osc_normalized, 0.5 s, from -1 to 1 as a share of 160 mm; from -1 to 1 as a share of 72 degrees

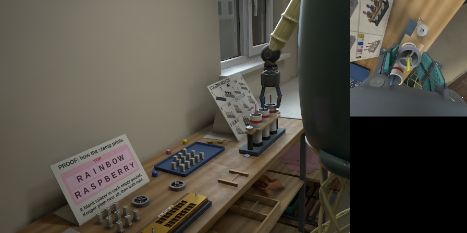R 673 -467 166, 0 0 -100, -87 -49 0, 56. Camera -252 756 558, 78 -56 -27, -60 -79 -8

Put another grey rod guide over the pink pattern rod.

[0.002, -0.001, 0.005, 0.000, 0.000, 0.000, -0.20]
